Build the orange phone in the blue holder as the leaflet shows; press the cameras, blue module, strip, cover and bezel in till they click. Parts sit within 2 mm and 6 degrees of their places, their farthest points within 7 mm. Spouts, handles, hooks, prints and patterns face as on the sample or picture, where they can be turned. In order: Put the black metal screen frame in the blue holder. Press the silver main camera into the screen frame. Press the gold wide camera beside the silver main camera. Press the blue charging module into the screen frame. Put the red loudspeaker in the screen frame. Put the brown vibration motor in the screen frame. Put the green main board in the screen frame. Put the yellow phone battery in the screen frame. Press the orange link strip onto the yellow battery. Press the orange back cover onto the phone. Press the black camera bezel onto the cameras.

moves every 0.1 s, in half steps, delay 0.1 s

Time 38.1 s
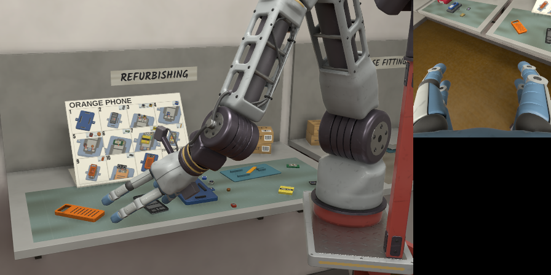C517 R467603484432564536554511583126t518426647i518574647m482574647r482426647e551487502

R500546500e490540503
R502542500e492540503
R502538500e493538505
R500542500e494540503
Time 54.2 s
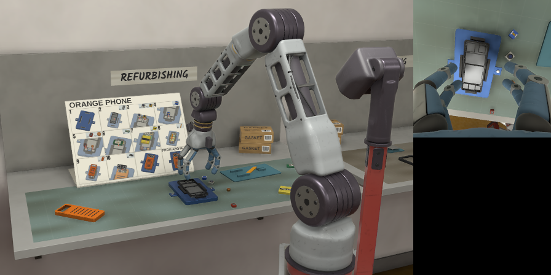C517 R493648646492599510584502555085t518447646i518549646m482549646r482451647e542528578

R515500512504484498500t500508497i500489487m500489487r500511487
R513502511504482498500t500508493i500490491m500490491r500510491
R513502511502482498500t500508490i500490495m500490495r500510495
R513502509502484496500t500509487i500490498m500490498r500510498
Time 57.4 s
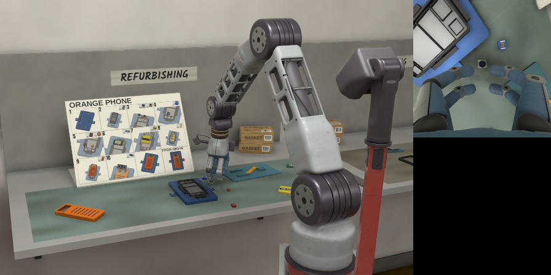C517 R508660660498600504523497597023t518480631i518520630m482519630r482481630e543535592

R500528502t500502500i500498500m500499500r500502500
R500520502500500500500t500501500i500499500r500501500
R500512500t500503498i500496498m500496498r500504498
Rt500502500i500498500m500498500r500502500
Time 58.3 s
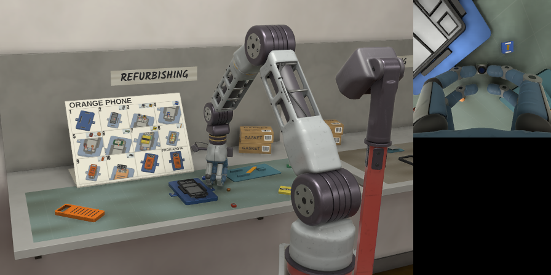C517 R508665660500600500522500598015t518485631i518515630m482515630r482485631e540540597

Rt500499500i500500499m500495500r500505500
Ri500500499m500495500r500505500
Rm500495500r500505500
Rm500495500r500505500
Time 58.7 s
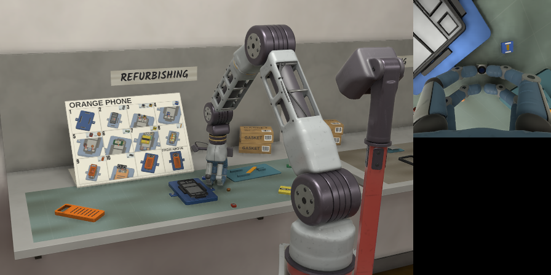C517 R508665660500600500522500598014t518485631i518514630m482510631r482491631e540540597

Rt500501500m500498500r500502500
Rt500504498i500496499m500497498r500503498
Rt500503500i500499501m500498500r500502500
Rt500502500i500499500m500498499r500502499
Rt500503498i500495497m500495497r500505497
Rt500503498i500494497
Rt500504498i500493497m500494497r500507497
Rt500505498i500493497m500493497r500507497
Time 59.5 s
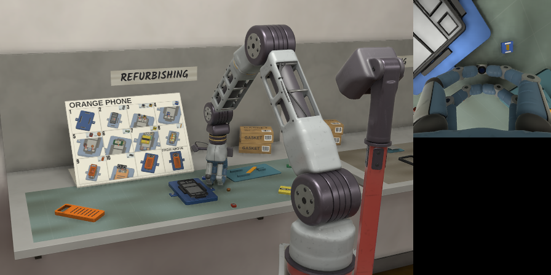C517 R508665660500600500522500598012t518486631i518514631m482506630r482495631e540540597

Ri500492496m500492496r500508496
Rt500506497i500491495r500508495
hold
R500500500
R500494500
R500484500
R496470500502498502500
R490460497506494503500
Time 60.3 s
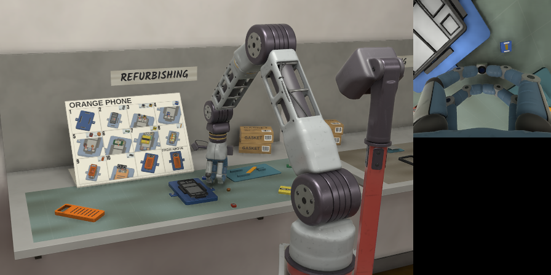C517 R508663660500600500522500598012t518486631i518514631m482506630r482495631e541539597

R481452492514484505500
R467454489519474508500
R447460485519460508500
R433474483514450503500
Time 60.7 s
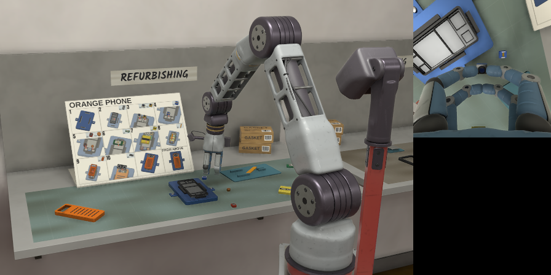C517 R503654659495599510509490599012t518486631i518514631m482506630r482495631e543534589

R427492483504446496500
R431508485495450491500
R443522490487460489500
R458528494483470486500
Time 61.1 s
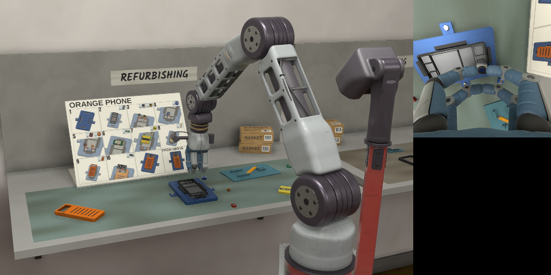C517 R489653656494599509473490596012t518486631i518514631m482506630r482495631e537534587

R474532495487482491500
R486530497490492495500
R496520500
hold
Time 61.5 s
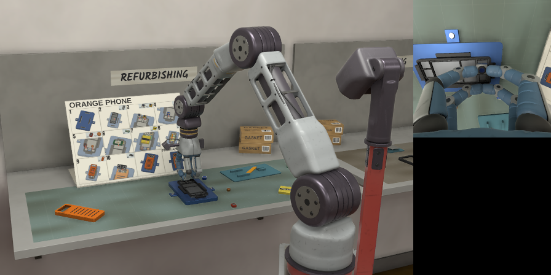C517 R484659655500600500461500592012t518486631i518514631m482506630r482495630e530541592

R502500500500500500500
R500500500
hold
R500502500
R500504502
R500506502
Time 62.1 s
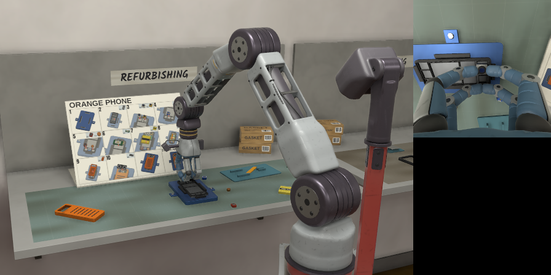C517 R484659655500600500461500592012t518486631i518514631m482506630r482495630e530542593

R500508500t500506497i500490494m500491495
hold
R500506500
R500506500
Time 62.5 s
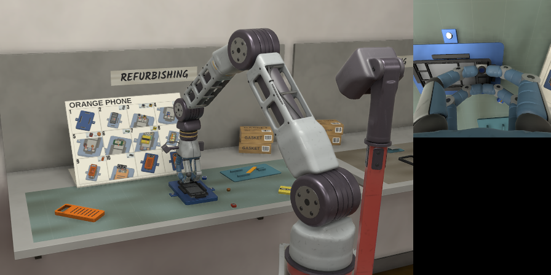C517 R484661655500600499461500592012t518486631i518514630m482506630r482495631e529542594

R500508500
R500508500
R500510500
hold
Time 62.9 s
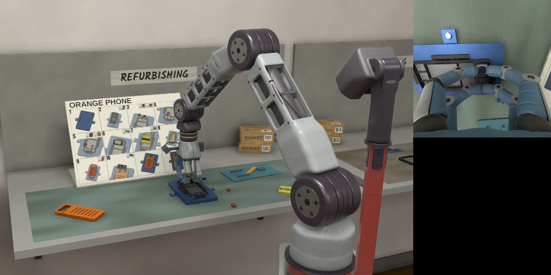C517 R484661655499600499461500592012t518487630i518515630m482506630r482495631e529542594

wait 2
R502504500t500503500i500495498m500495498r500505498
R502498500t500500499i500499500m500499500r500501500
R500496500502500498500t500499500i500501500m500501500r500499500
R500496500
R500492500t500498500i500502500m500501499r500499499
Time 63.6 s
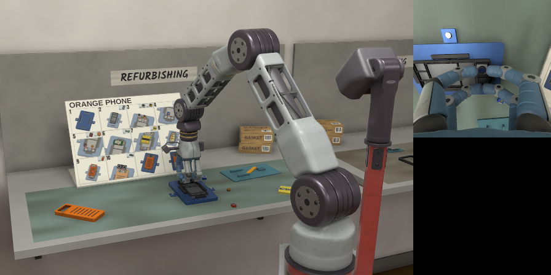C517 R484661655500600500461500592013t518486630i518515630m482507631r482493631e529542594

R502484500t500499500m500504499r500496499
R510472499504500502500t500496501i500505501m500509500r500490500
R524464496509502507500m500509500r500490500
R551460493519502512500t500498500i500503500
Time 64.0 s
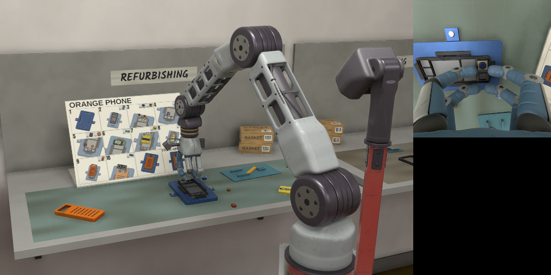C517 R485657655499600502461498592019t518483631i518518631m482513630r482487631e531540592

R575462491525502515500i500501500
R594468489527504515500i500499500
R605474490525506513500i500498500
R609480491521506508500i500497500
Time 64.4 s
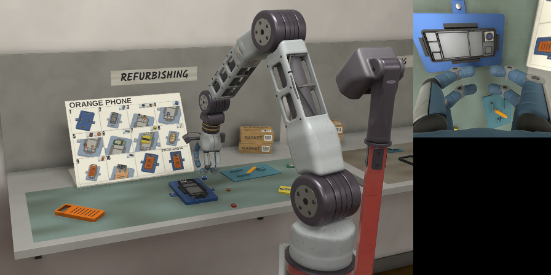C517 R501650654489598519465478591022t518482630i518520631m482517630r482482631e544529581

R611484491516506504500i500498500
R611490491508508499500
R611490491504510496500
R611494491501512494500
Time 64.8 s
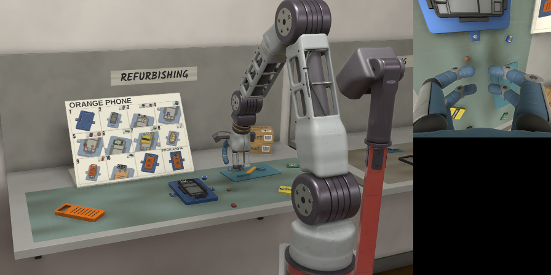C517 R524647652488595529470469590020t518482630i518518631m482517630r482482631e557522571

R611496491501512494500
R611498493499512494500
R611500491499512494500
R611502491499514494500
